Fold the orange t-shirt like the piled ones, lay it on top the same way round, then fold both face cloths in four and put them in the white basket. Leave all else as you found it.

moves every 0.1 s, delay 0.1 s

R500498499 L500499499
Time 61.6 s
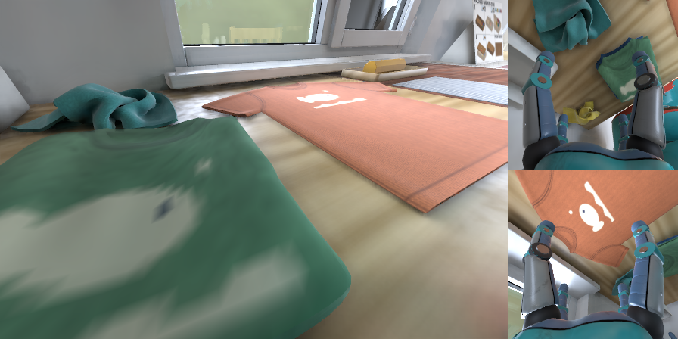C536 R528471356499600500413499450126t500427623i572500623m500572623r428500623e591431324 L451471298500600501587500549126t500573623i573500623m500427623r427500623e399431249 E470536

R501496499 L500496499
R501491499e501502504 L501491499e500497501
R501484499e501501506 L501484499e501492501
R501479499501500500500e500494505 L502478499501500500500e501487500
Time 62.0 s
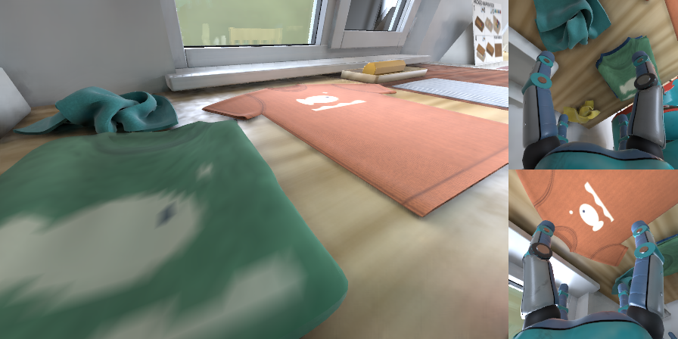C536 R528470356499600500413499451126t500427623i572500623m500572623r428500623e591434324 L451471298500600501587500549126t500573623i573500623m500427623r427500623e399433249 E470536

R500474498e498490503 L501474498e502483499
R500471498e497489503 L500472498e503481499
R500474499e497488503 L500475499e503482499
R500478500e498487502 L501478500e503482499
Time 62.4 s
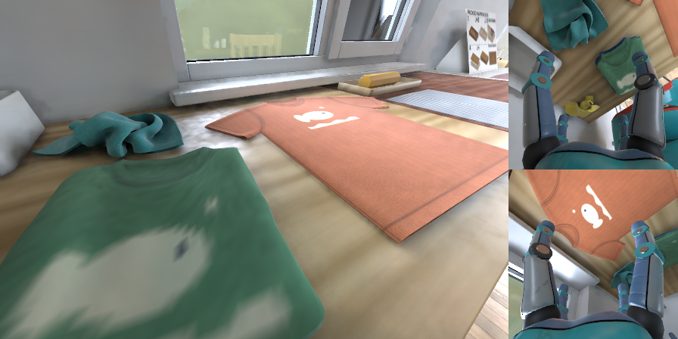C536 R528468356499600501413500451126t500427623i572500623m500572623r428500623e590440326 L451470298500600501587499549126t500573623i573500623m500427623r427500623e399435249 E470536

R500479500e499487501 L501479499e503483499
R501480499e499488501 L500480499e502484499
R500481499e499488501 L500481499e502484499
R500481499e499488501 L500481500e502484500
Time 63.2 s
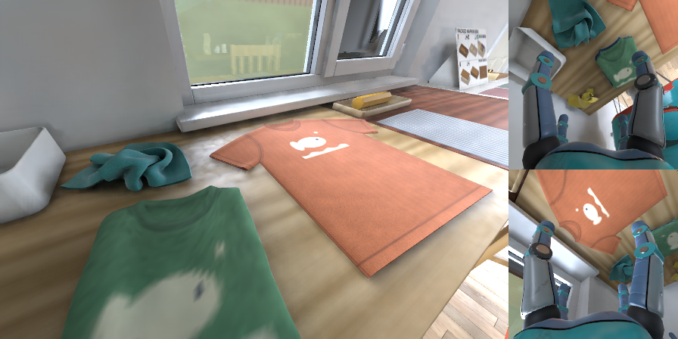C536 R528470357499600501413500451126t500427623i572500623m500572623r428500623e588446328 L451470298500600501587499549126t500573623i573500623m500427623r427500623e401438249 E470536

R500480499e497489502 L500480499e501483500
R500485500e498492503 L500485499e500486501
R500491500e497497503 L500492500
R500497499e498502502
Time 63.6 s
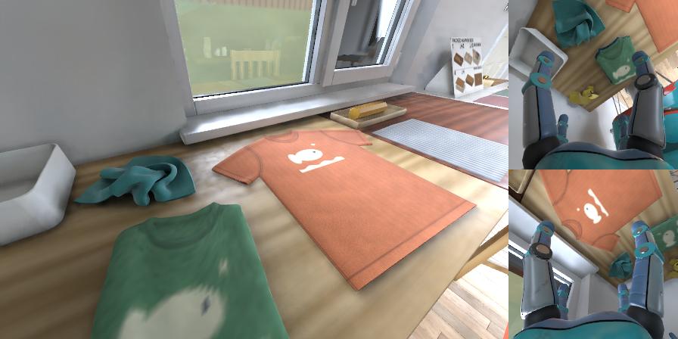C536 R528472357499600501413500451126t500427623i572500623m500572623r428500623e587451329 L450473299500600501587499549126t500573623i573500623m500427623r427500623e401440249 E470536

L500499499499500500500
hold
hold
L501498499
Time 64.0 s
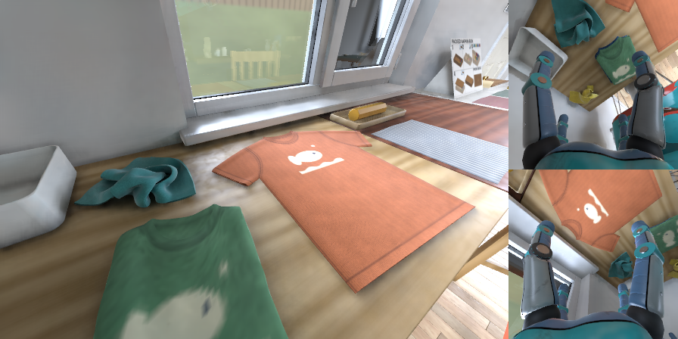C536 R527472357500600501413500450126t500427623i572500623m500572623r428500623e587451330 L450473299500600500587500549126t500573623i573500623m500427623r427500623e401439249 E470536

E492508
E471527
E449548
E440557
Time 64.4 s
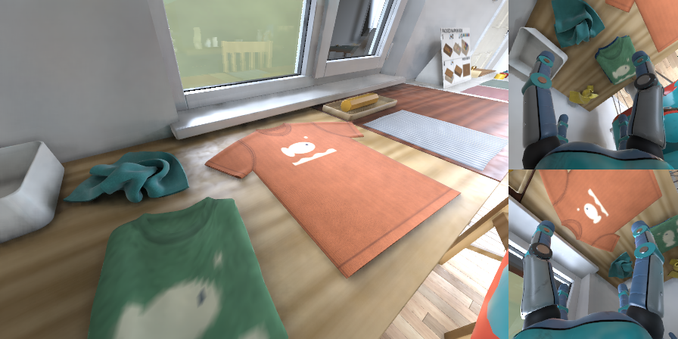C539 R519471359500600501416500445126t500427623i572500623m500572623r428500623e580450335 L446472296500600500584500554126t500573623i573500623m500427623r427500623e400438243 E466539

E453545
hold
hold
hold
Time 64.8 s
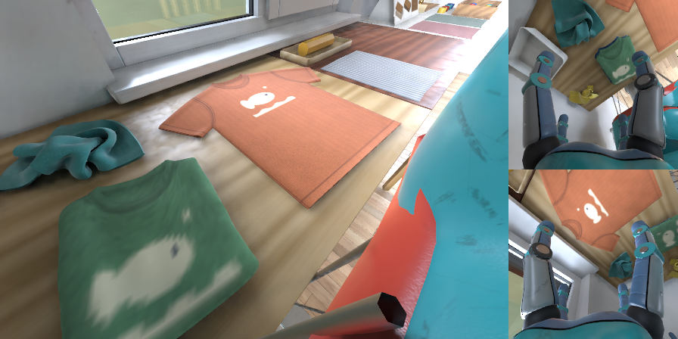C550 R494467362499600501428500430126t500427623i572500623m500572623r428500623e558446351 L435468286500600500572500569126t500573623i573500623m500427623r427500623e399434226 E455550

hold
hold
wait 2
B496500500
B489500500
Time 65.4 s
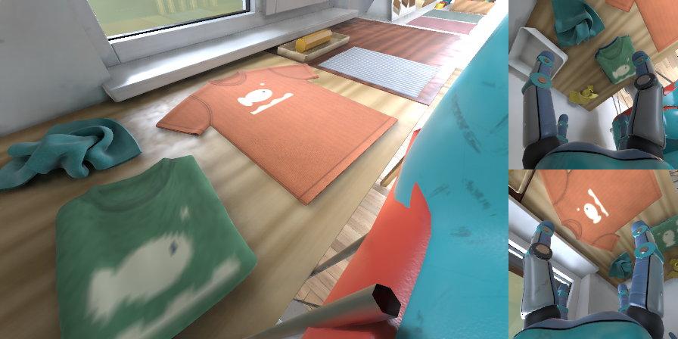C550 R493467362499600500429500430126t500427623i572500623m500572623r428500623e558446351 L434468286500600500571500570126t500573623i573500623m500427623r427500623e399434225 E455550

B480500500
B470500500
B462500500
B454500500
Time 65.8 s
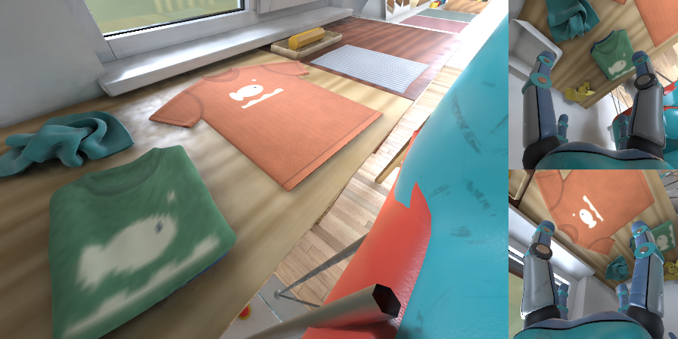C550 R493467362500600500429500430126t500427623i572500623m500572623r428500623e556446352 L434468286500600500571500570126t500573623i573500623m500427623r427500623e398434227 E455550

B447500500
B442500500
B436500500
B433500500
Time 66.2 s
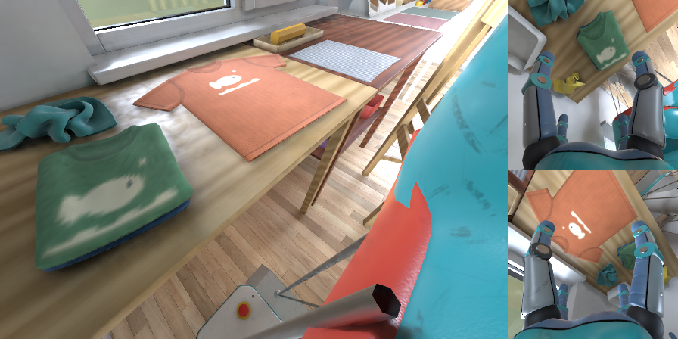C550 R493467362499600500429500430126t500427623i572500623m500572623r428500623e555446353 L434468286500600500571500570126t500573623i573500623m500427623r427500623e397434228 E455550

B431500500
B431500500
B432500500
B434500500
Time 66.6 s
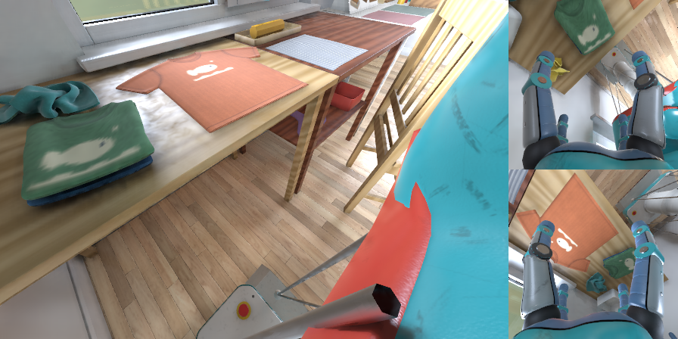C550 R493467362499600501429500430126t500427623i572500623m500572623r428500623e555446354 L434468286500600500571500570126t500573623i573500623m500427623r427500623e397434228 E455550

B437500500
B443500500
B451500500
B457500500
